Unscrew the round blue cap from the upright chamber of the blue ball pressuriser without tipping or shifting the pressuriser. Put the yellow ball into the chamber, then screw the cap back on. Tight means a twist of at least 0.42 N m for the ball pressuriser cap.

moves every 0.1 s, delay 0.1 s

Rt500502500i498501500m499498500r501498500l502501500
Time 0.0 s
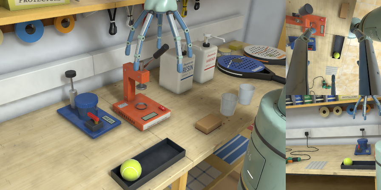C530 R512573436500600500493500400182t500400692i595469692m559581692r441581692l405469692e559478422

Rt500504500i494502501m496495501r504495501l506502501
Rt500504500i478507506m486481506r514481506l509503502
Rt500504500i478507506m486481506r514481506l509503502
Rt500503500i478507504m486481504r514481504l509503501
Ri478507502m486481502r514481502l507502500
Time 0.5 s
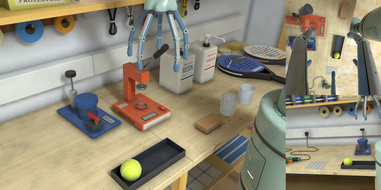C530 R512573436500600500493500400157t500405692i576475697m547564697r453564697l414472693e559478422

Ri478507501m486481501r514481501l507502500
Ri478507500m486481500r514481500l507502500
Ri478507499m486481499r514481499l507502500
Rt500497499i478507497m487481497r513481497l507502499
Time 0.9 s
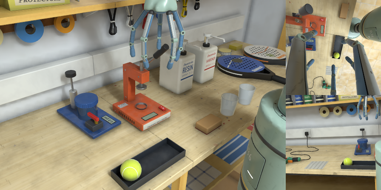C530 R512573436500600500493500400111t500407692i545485698m527537698r473537698l425476694e559478422

Rt500495499i479507496m488484496r512484496l507502499
Rt500495500i479507495m492489496r508489496l507502499
Rt500495500i479507494m494492496r506492496l507502499
Ri480507493
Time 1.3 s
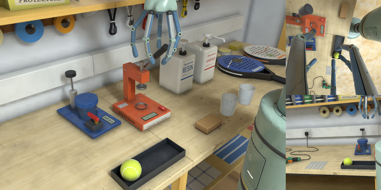C530 R512573436500600500493500400084t500402691i521493694m514519694r486519694l433478693e559478422

R493504502500503501500i480506491
R483511506500507504500i481506490
R470519511501512506500i482506490
R460526515502516509500i484505489
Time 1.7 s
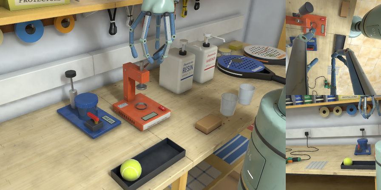C530 R507576437497600500487500401079t500399691i491503682m511515692r489515692l438480692e554480424

R453530516503519510500i488504491
R450532517504520511500i493502492
R450532517505520512500i495501493
R451532517506520512500i497501494
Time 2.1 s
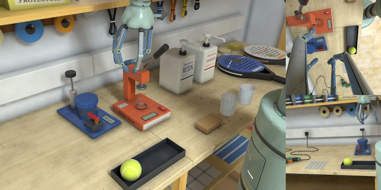C530 R486589445486599506461500408079t500399691i476508670m511515692r489515692l438480692e541490424

R451532518506520511500i497501494
R450533518507520511500i497501494
R450532519508520511500i497501494
R451532519509520510500i497501493
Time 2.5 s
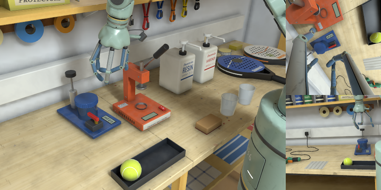C530 R465602453477595520436501423079t500399691i472509662m511515692r489515692l438480692e524504421

R452532518509520509500i498501494
R452532517509519509500i498501494
R459526514508515508500i498501494
R470519510506511506500i498500494
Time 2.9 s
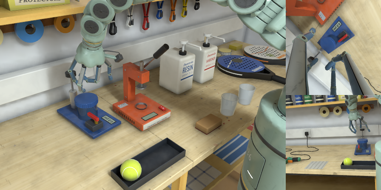C530 R445614462476590537417502444079t500399691i469510653m511515692r489515692l438480692e508525418

R484510506504507505500i499500494
R493504503i499500494
hold
hold
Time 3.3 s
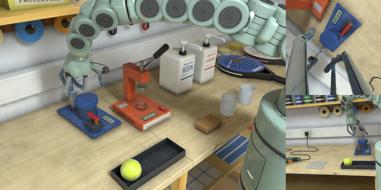C530 R439618464476587543413500452079t500399691i468511646m511515692r489515692l438480692e506532418

R499501500
R497507503
R495515507
R492526512
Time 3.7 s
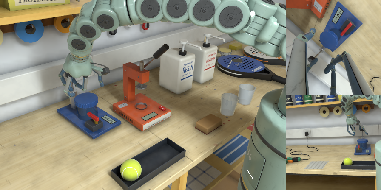C530 R439619465475587543413500451079t500399691i467511644m511515692r489515692l438480692e505532418

R491531515
R491528515
R495523513
R498515509
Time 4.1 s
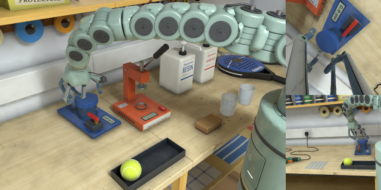C530 R435631470476587543413500451079t500399691i467511644m511515692r489515692l438480692e502546423

R500512507501500500500
hold
R499501501
R500500500
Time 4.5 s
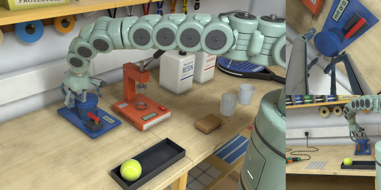C530 R435636473476587544413500452079t500399691i467511644m511515692r489515692l438480692e501552425

hold
Rt500511501m493491500r507491500
Rt500512501m491488497r509488497
Rt500512501m491488496r509488496
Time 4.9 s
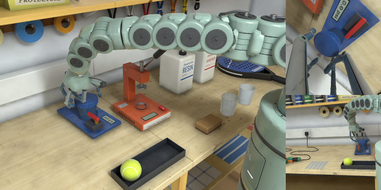C530 R435636473476587544413500451074t500402691i467511644m509513692r491513692l438480692e501551425

Rt500515501m490487494r508490495
Rt500517501m489485492r511484491
Rt500521502r512484491
Rt500528503
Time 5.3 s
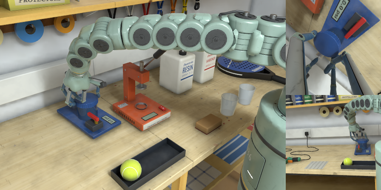C530 R435636473476587544413500451061t500408690i467511644m506508692r495507691l438480692e501551425

Rt500534504r512484491
hold
hold
hold
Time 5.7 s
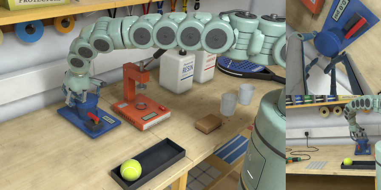C530 R435636473476587544412500452060t500409689i467511644m506508692r495507691l438480692e502551425

hold
R499498499
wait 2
R501498498500493500500
R503498496500486500500
R506498494500478499500
R508499492500473499500
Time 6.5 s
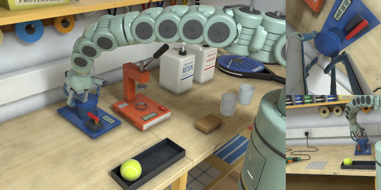C530 R435636473471586541417499444060t500410689i467511644m506508692r495507692l438480692e504547426

R511500492500469499500
R513499494499468499500
R514499496499469498500
R514499498499469498500e521493529
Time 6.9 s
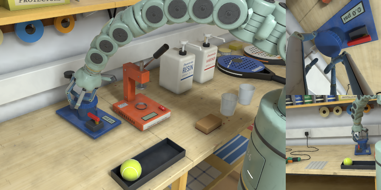C530 R437636469457586528446500416060t500410689i467511644m506508692r495507692l438480692e511537432

R515499500499469499500
R515500502499469499500
R512499502499474500500
R510499503499480500500
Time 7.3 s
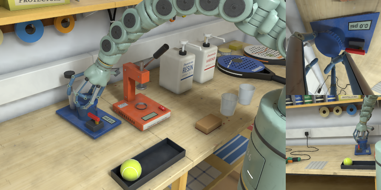C530 R442635468451587508487501401060t500411690i467511644m506509692r494508692l438480692e518535443

R507499502499488500500
hold
hold
Rt500495500m501501499r495506500
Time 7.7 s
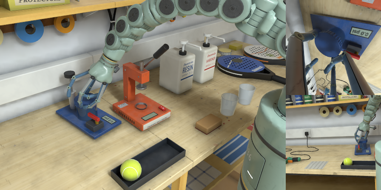C530 R444635467450586497506500400061t500411690i467511644m506509692r494508692l438480692e521537450

Rt500497501m506508500r494508499
R503499501t500498502m506509500
Rt500496501m506509500r496506500
Rt500495500m501501500r499501501
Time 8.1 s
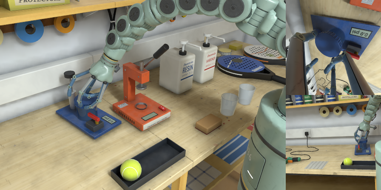C530 R444635468450586497506500400073t500408691i467511644m511515692r489514691l438480692e522536450

Rt500494500m498497500r501499501
Rt500494500r502498500
Rt500495500
hold
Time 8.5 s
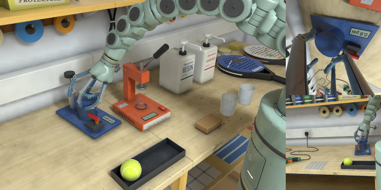C530 R444635468450587497506500400079t500400691i467511644m511516692r489515692l438480692e522536450

hold
Rt500501500
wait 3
R500501500
R501502501
hold
hold
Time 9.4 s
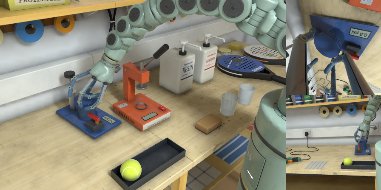C530 R445636468450587497506500400079t500399691i467511644m511515692r489515692l438480692e522537450

hold
R497500497500508500500
R494500495500516500500
R492500494500522499500
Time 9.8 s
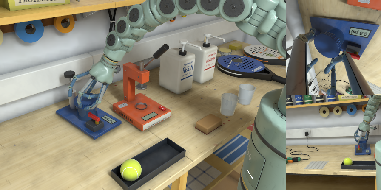C530 R444636467450587500498499400079t500399691i467511644m511515692r489515692l438480692e521536449

R490500497501526499500
R489500498501528500500
R487499498501528501500
R488499501501528500500e481506473
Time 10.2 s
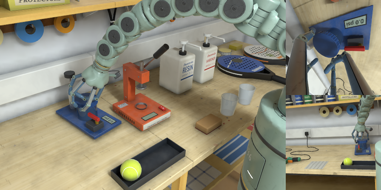C530 R440636467455587520458500409079t500399691i467511644m511515692r489515692l438480692e514536435

R488500503501531500500
R488500504501535500500
R488497508501534501500
R493499507501528501500
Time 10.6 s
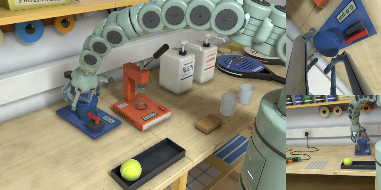C530 R436636470467587536426500433079t500399691i467511644m511515692r489515692l438480692e507541428

R498501506501518500500e488521489
R500500503501508500500
hold
hold
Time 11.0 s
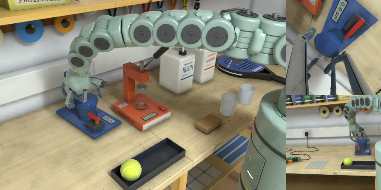C530 R435635472476587543413500451079t500399691i467511644m511515692r489515692l438480692e502549424

hold
hold
Rt500511501m493491500r507491500
Rm491488497r509488497
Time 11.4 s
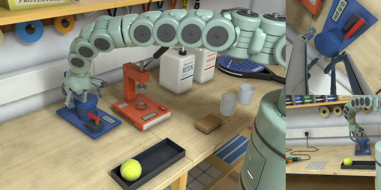C530 R435635472476587543413500451079t500399691i467511644m511515692r490514692l438480692e502549424

Rt500512501m491487496r509488496
Rt500514500m488483491r512484492
Rt500515500m488483491r512483491
Rt500519501
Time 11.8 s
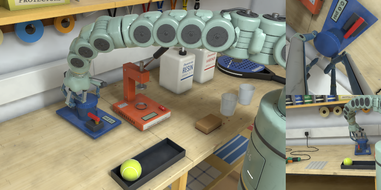C530 R435636472475587543413500451061t500409689i467511644m506508691r495507691l438480692e502550424

Rt500527503r512484491
Rt500534503
hold
hold
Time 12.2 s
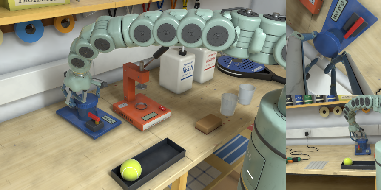C530 R435636472475587543413499451060t500411689i467511644m506508692r494508692l438480692e502549424

hold
R502500499501494499500
R504500498501487499500
R508499496500479499500
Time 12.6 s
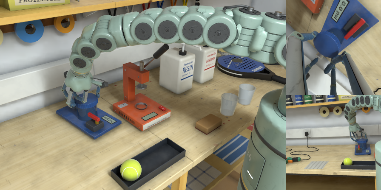C530 R436636471471586541417499444060t500411689i467511644m506509692r494508692l438480692e504545425

R510499495500473499500
R512499496500469499500
R512500497500469498500t500517504r507490495
R512499499500471498500t500523505r511485492
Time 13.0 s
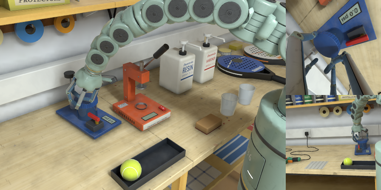C530 R439636469458586529443499418061t500411689i467511644m506509692r494508692l438480692e510537430

R511499500500473499500t500524505r512483491
R512499502500472499500t500528504
R512499503500471499500t500532504
R510499503500474499500t500534503
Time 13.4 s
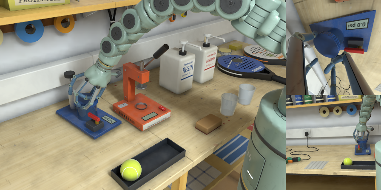C530 R443635467450586507485500401061t500411690i467511644m506508692r494508692l438480692e519534443

R508499503500480500500
R506499503500487500500
hold
R501499501501499500500
